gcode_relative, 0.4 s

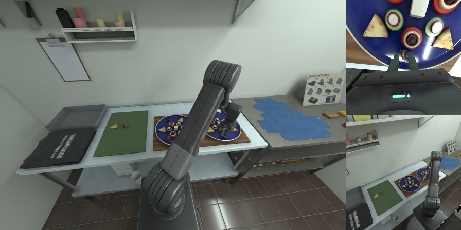R 404 -448 49, 0 0 -100, 19 -98 0, 25. Base. Head -7 42. Camera -85 -13 718, 74 -9 -67, -12 -99 0

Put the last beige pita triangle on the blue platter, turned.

G91 G1 X14.9 Y61.0 Z41.2 A-0.4 B0.1 C3.3 S55.3
